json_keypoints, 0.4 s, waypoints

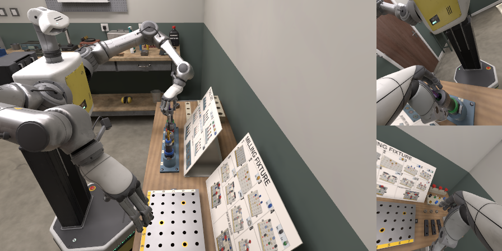R 413 -618 294, 0 0 -100, 81 -59 0, 104, tips 9 -10 133, 25 112 135, 7 113 135, -11 113 131. L 523 84 157, 0 2 -100, 73 68 2, 48, tips 13 -18 134, 24 -83 135, 6 -83 135, -12 -83 131. Base. Camera 524 -953 735, 8 83 -55, 100 -10 0
{"right": {"points": [412.9, -617.9, 414.1, 362.8, -581.3, 294.2, 462.7, -654.3, 293.9], "thumb": [8.8, -10.0, 133.1], "index": [24.9, 112.3, 134.9], "middle": [6.5, 112.7, 135.3], "ring": [-11.4, 113.1, 131.3]}, "left": {"points": [523.0, 81.4, 277.2, 548.1, 107.6, 157.9, 498.0, 61.1, 156.7], "thumb": [13.3, -18.3, 133.8], "index": [24.5, -82.9, 135.4], "middle": [6.3, -82.9, 135.4], "ring": [-11.5, -83.4, 131.2]}, "base": [0.0, 0.0, 0.000]}

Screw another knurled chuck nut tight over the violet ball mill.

{"right": {"points": [412.8, -617.8, 414.1, 362.7, -581.2, 294.2, 462.6, -654.2, 294.0]}, "left": {"points": [523.8, 83.6, 277.9, 520.0, 118.4, 158.1, 526.8, 50.5, 157.6], "thumb": [13.1, -17.9, 133.8], "ring": [-11.5, -82.7, 131.2]}, "base": [-0.2, -0.1, 0.000]}
